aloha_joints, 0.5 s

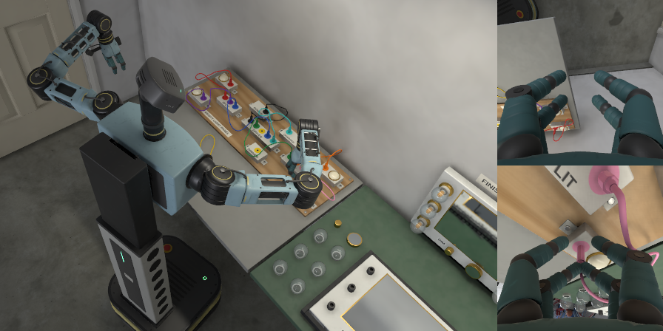R joints 74 50 -83 86 80 -101 91, 472 -311 75, -24 -17 -96, 58 -82 0, 27, tips 19 -21 131, 19 22 131, -19 6 127, -19 -4 126. L joints 108 108 -91 107 92 -100 -109, 336 528 229, 13 -5 -99, 33 95 0, 33, tips 19 25 131, 19 -25 131, -19 -25 131, -19 24 131. Torso joints 687. Base. Camera -549 -735 1500, 52 33 -79, 62 -78 7
[1.892, 1.889, -1.584, 1.875, 1.611, -1.744, -1.907, 0.30, 0.019, 0.025, 0.131, 0.019, -0.025, 0.131, -0.019, -0.025, 0.131, -0.019, 0.024, 0.131, 1.292, 0.878, -1.451, 1.506, 1.402, -1.756, 1.582, 0.24, 0.019, -0.021, 0.131, 0.019, 0.022, 0.131, -0.019, 0.006, 0.127, -0.019, -0.004, 0.126, 0.687, 0.000, 0.000, 0.000]

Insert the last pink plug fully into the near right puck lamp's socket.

[1.866, 1.789, -1.598, 2.026, 1.621, -1.750, -1.462, 0.06, 0.019, 0.009, 0.127, 0.019, -0.004, 0.125, -0.019, -0.004, 0.125, -0.019, 0.004, 0.125, 1.314, 0.879, -1.470, 1.512, 1.418, -1.761, 1.588, 0.28, 0.019, -0.024, 0.131, 0.019, 0.024, 0.131, -0.019, 0.026, 0.131, -0.019, -0.025, 0.131, 0.689, 0.000, 0.000, 0.000]
